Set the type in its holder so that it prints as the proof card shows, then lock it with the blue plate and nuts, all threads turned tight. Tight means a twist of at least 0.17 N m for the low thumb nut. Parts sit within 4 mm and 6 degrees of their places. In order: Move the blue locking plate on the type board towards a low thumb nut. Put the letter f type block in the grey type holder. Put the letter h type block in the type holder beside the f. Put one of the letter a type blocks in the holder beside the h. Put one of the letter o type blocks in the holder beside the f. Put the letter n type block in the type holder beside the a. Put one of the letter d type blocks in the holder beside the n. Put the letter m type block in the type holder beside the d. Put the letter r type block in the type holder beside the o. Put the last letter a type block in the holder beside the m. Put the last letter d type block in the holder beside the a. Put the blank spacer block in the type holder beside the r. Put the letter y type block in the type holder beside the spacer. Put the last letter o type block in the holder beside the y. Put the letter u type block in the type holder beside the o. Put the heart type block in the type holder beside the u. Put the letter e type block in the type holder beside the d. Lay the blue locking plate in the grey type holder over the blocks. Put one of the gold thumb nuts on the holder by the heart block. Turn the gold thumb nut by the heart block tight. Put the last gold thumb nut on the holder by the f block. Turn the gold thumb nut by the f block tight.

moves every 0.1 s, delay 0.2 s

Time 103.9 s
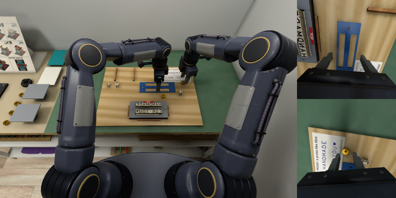C556 R550654382500600500523500403038e570555317 L513654375500600500500500600086e455568329 E500558

L499509499
L499517499e499512506
L499519499
L500514499
L500509499
L500504499
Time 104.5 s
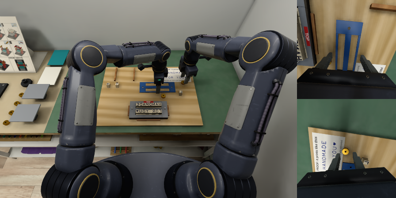C556 R550654382500600500523500403038e570555317 L513659375500600500500500600086e455571331 E500558

L499501499
L499500499
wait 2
L499500499500501500460
L499500499500501500460
L499500499500500500460
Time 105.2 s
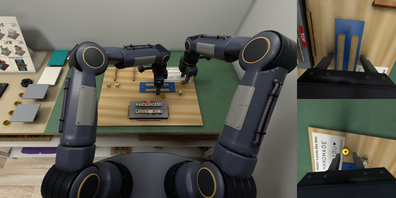C556 R550654382500600500523500403038e570555317 L513662375500600500500500600085e456572331 E500558

hold
hold
L500500499501500500460
L500500499501500500490
L500500499500500500490
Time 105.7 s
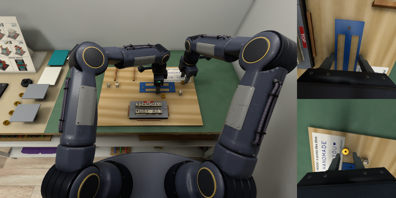C556 R550654382500600500523500403038e570555317 L513662375500600500500500600071e455572331 E500558

L500497499500500500490
L500490499
L500480499
L500471499
L498472496
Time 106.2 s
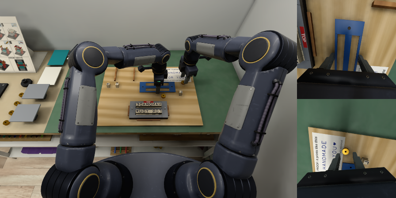C556 R550654382500600500523500403038e570555317 L513661375500600500500500600071e455571331 E500558

L496481489
L492491474
L486497459
L482499446
L480499442
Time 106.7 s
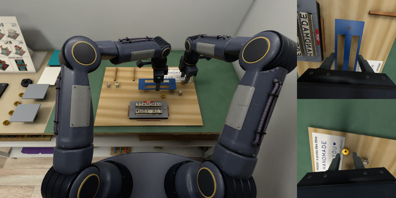C556 R550654382500600500523500403038e570555317 L511651371500600500500500600071e452564327 E500558

L481499444e479477480
L485499453
L489501466
L492503477
L495504487
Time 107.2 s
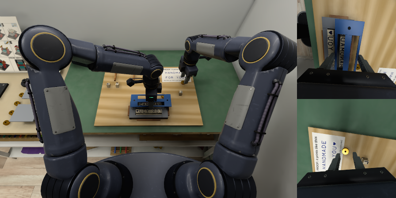C556 R550654382500600500523500403038e570555318 L502651344500600501500499600071e442551317 E500558

hold
hold
hold
R501508501 L500501499
R501517502 L499503499
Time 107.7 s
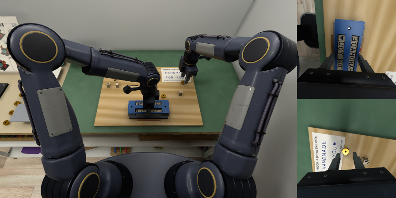C556 R550654382500600500523500403038e570555318 L500652338500600500500500600071e440549314 E500558

R501519502 L499505499
R500513500 L499504499
R500506499 L500502498
hold
hold
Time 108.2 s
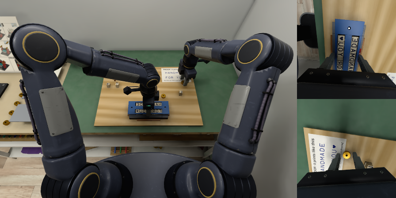C556 R550661383500600500523500403038e570559320 L500654338500600500500500600071e441549315 E500558

hold
L499500499
L499501500
L499504499
L500506499
R500499499 L500506499
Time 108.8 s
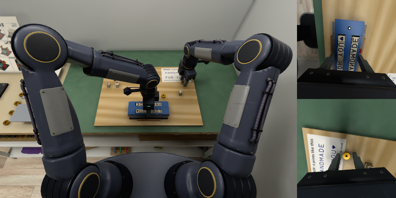C556 R550661383500600500523500403038e570559321 L500655338500600500500500600071e441550315 E500558

L500504500
L500502499
hold
hold
L499500499
R500499499500500500462 L499500499500500500511
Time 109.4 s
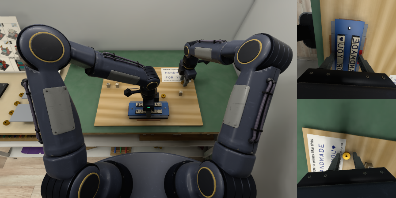C556 R550661383500600500523500403038e570559321 L500657338500600500500500600071e442551317 E500558

hold
hold
R499499499
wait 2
R500497499 L500498499
R500485499 L500490499
R498472499 L499481499
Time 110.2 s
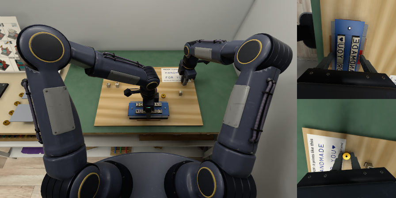C556 R550661383500600500523500403024e570559321 L500657338500600500500500600082e442551317 E500558

R492469495 L492480499
R484477489 L482486499
R468489479e484485491 L465494499
R454496470 L450497500
R445499464 L440499499
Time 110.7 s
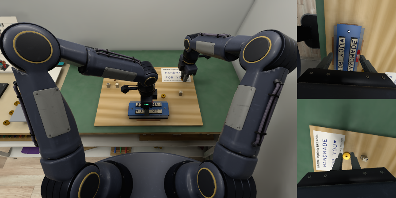C556 R547651381500600500523500403024e569553316 L497651338500600500500500600082e438547313 E500558

R444499463 L437499499
R444499463 L437499499
R443500462 L438498499
R444500463 L439497499
R445500463 L440496499e476496470
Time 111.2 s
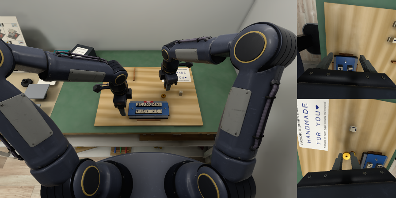C556 R521650365500600500523500403024e558546312 L468650338500600500500500600082e420543300 E500558

R445499463 L448496498500500500500
R445499464 L458497499
R452499468 L471498499
R463500475 L483498499
R474504482 L493498500
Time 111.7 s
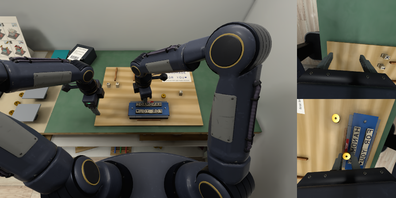C556 R492650346501600500523500403024e542543309 L440648338501600500500500600082e410540285 E500558

R485508489
R494506494
L501499499
R501499499
hold
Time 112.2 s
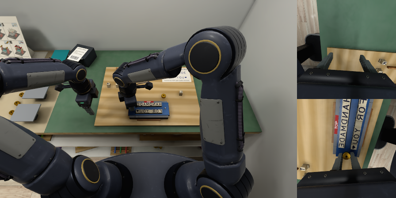C556 R480653338501600500523500403024e533544308 L435648338501600500500500600082e409540283 E500558

hold
hold
R502500500
R503500500 L502499499
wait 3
R501500499500499500500
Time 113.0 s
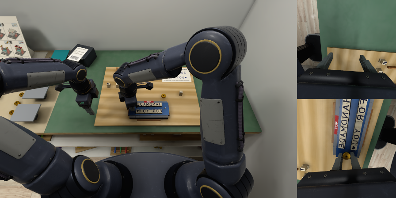C556 R480653338500600500523500403024e533544308 L436648338500600500500500600082e409540283 E500558

R502501499
R502503499
R501504499500501500500
R501503499500508500500
R501501499500515500500
R501500499500519500500
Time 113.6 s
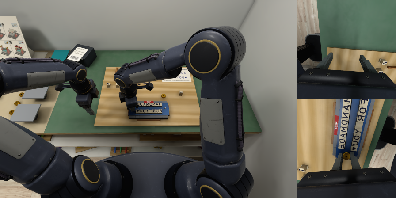C556 R481654338500600500523500403024e533545308 L436648338500600500500500600082e409540284 E500558

R501500499500520500500
R501500499500520500500
R501500499500519500500
R501500499500512500500
hold
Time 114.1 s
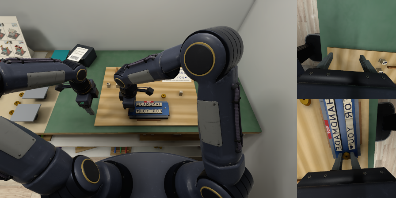C556 R481654338500600500492500400024e530544306 L436648338500600500500500600082e409540284 E500558

hold
R501500499500499500510
R501500499500499500506
R501500499500500500500
hold
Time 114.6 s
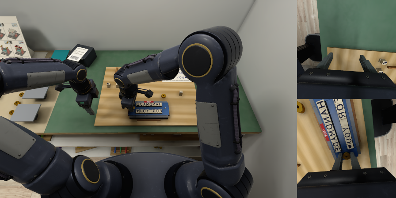C556 R481654338500600500482500402024e529544305 L436648338500600500500500600082e409540284 E500558

R501499499500499500500
R501495499500495500500
R500492500500490501500
R498493502496487507500
R497497504492488512500
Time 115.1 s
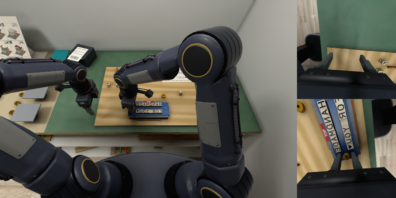C556 R481654338501600500484500401030e530544306 L436648338500600500500500600082e409540283 E500558

R499503504492493512500
R499506502494497508500
R495505498497499504500
R492504498
R490504501
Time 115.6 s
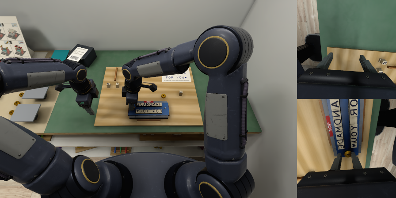C556 R479653340487598489501489401030e539547312 L436648338500600500500500600082e409540283 E500558

R491504505
R494504508
R499504510
R504504510
R509505508
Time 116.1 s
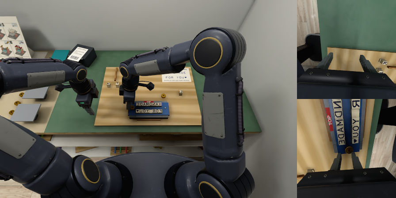C556 R476653341486598487502487401031e537549315 L436648338500600500500500600082e409540284 E500558

R512504503
R513504499
R511504493
R509504489
R504505488
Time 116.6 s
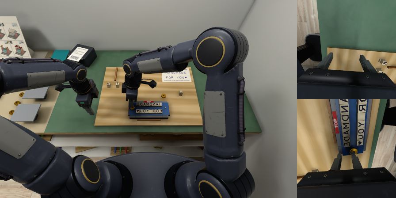C556 R479653344485598488501488401030e540550315 L436648338500600500500500600082e409540284 E500558

R499505488500500499500
R494505490
R491505493
R490504499
R491504503
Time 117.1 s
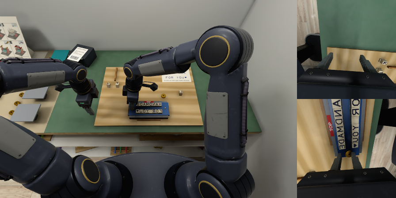C556 R479653340485598488501488401030e540548314 L436648338500600500500500600082e409540284 E500558

R494505507
R498505510
R504505510
R509504508
R512504503
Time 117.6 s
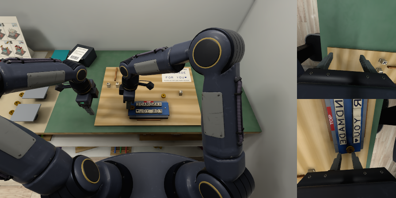C556 R476654342486598487502487401031e537550315 L436648338500600500500500600082e409540284 E500558

R513504499
R511504493
R509504490
R504505488
R499505488
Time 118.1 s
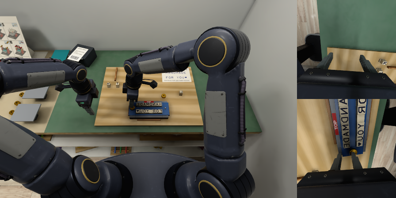C556 R479654344485598488501488401030e540549315 L436648338500600500500500600082e409540284 E500558

R494505489
R491505493
R490504499
R491504504
R494504508
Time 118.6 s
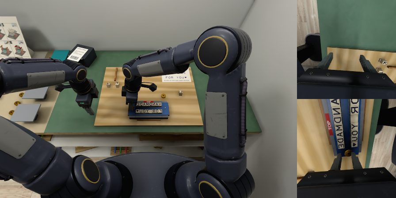C556 R478654340486598488501488401030e539548314 L436648338500600500500500600082e409540284 E500558

R498505510
R504505509
R509504507
R512504503
R513504499
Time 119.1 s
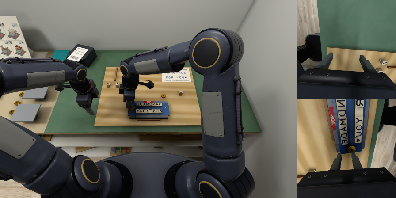C556 R476654343485598487502487401030e538551316 L436648338500600500500500600082e409540284 E500558

R511504494
R509504490
R504505488
R499505487
R494505489
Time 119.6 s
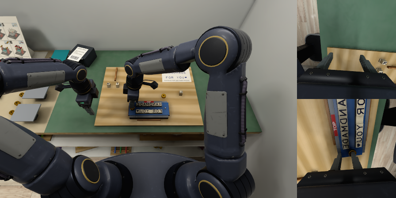C556 R480654343485598488501488401029e541549315 L436648338500600500500500600082e409540284 E500558

R491505493
R490505499
R491505504
R495505508
R499504510
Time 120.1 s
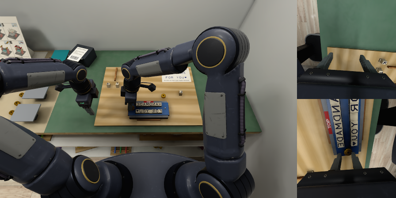C556 R477654340486598487501487401030e538549314 L436648338500600500500500600082e409540284 E500558

R504504509
R509504508
R512504503
R513504499
R511504493
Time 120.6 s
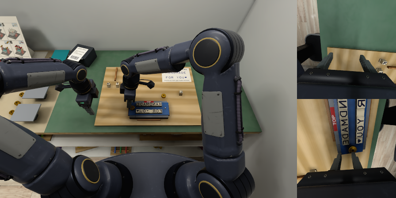C556 R477654344485598487501487401030e538551316 L436648338500600500500500600082e409540284 E500558

R509504490
R504505488
R499505488
R494505490
R491505493
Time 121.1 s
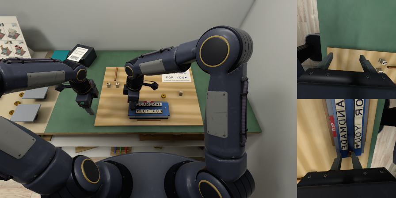C556 R480654342485598488501488401029e541549314 L436648338500600500500500600082e409540284 E500558

R490504499
R491505503
R494505507
R498505510
R504504510
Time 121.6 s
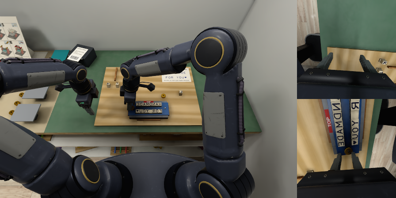C556 R476654341486598487501487401030e538549315 L436648338500600500500500600082e409540284 E500558

R509504508
R512504503
R513504499
R512504494
R509504490
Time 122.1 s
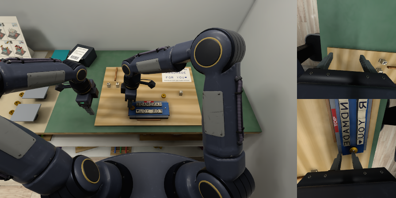C556 R478654344485598487501487401030e539551316 L436648338500600500500500600082e409540284 E500558

R504505488
R500505488
R499505490
hold
hold
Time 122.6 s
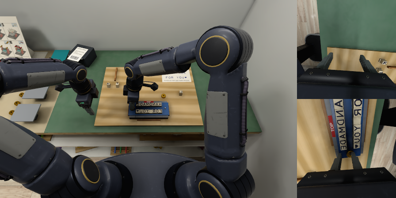C556 R480654341485598488501488401030e540548314 L436648338500600500500500600082e409540284 E500558

hold
R496504496
R492504496
R490504499
R491504504
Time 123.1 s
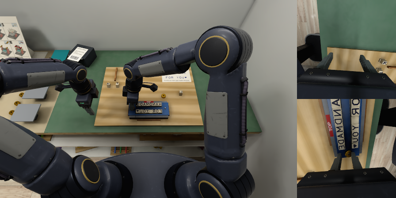C556 R479654340485598488501488401030e540548314 L436648338500600500500500600082e409540284 E500558

R494504508
R499504510
R504504510
R509504508
R512504504
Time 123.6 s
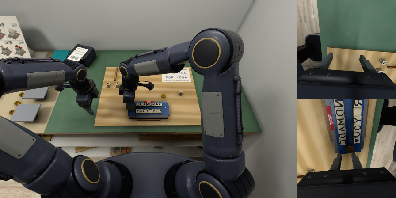C556 R476654342486598487502487401031e537550316 L436648338500600500500500600082e409540284 E500558

R514505499
R512505494
R510505490
R505505487
R501505487
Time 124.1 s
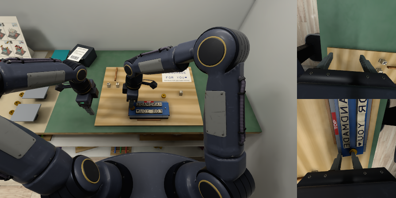C556 R479654344484598488501488401029e541550315 L436648338500600500500500600082e409540284 E500558

R499505490
hold
hold
hold
R500500496
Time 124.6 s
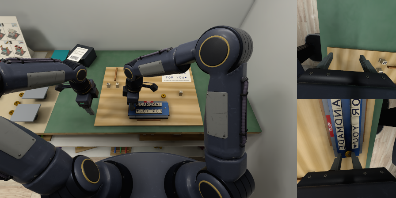C556 R479654340485598488501488401029e540548314 L436648338500600500500500600082e409540283 E500558

R500496496501499499500
R502496494507494492500
R504498494513487486500
R503503494511484489500
R502506498505484495471
R502505500501490499500
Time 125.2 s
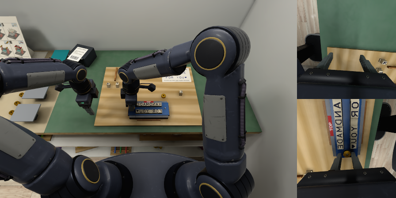C556 R480653339496600496509496401030e535545310 L436648338500600500500500600082e409540283 E500558

hold
hold
hold
hold
R501499499500501500500
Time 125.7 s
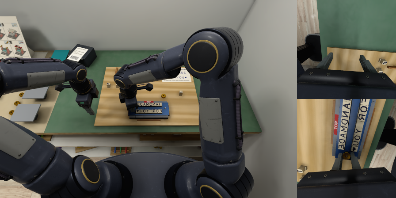C556 R480655338501600500524500403024e533546309 L436648338500600500500500600082e409540283 E500558

R501499499500507500500
R501499499500515500500e493497494
R501499499500521500500
R501499499500523500500
R501499499500524500500
R501499499501523500510
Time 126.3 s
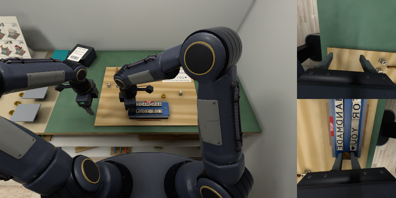C556 R480655338501600500507500400024e530545307 L436648338500600500500500600082e409540283 E500558

R501499499501515500504
hold
hold
R501500499500498500500
R500500499500487500500
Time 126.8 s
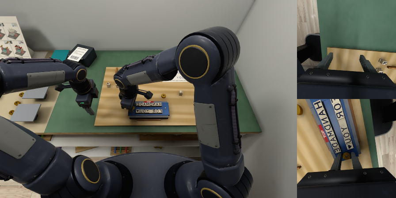C556 R480655338501600500477501403028e528544305 L436648338500600500500500600082e409540284 E500558

R500500499500475500500
R501499499500468500500
R502499499500469500472
R501499499500480500500
R501500499500492500500
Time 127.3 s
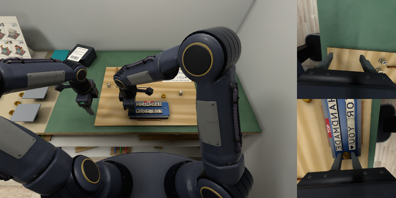C556 R480655338501600500506500400028e530545307 L436648338500600500500500600082e409540284 E500558

hold
hold
R501499499
R501499499500501500500
R501499499500507500500
R501499499500514500500
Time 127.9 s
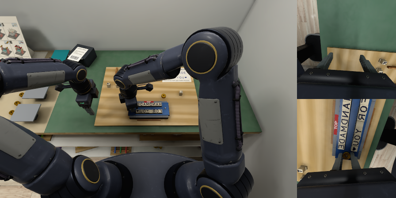C556 R480655338501600500524500403024e532545308 L436648338500600500500500600082e409540283 E500558

R501499499500521501500
R501499499500524501500
R501499499500525500500
R501499499500523500500
R500499499500515500500
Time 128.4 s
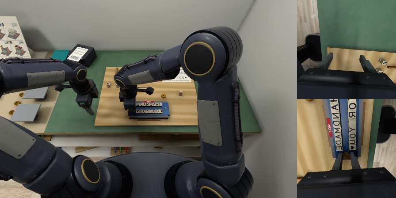C556 R480655338500600500500500400024e530544307 L436648338500600500500500600082e409540283 E500558

R501499499500507500500
hold
hold
R501500499500501500510
R501500499500501500505
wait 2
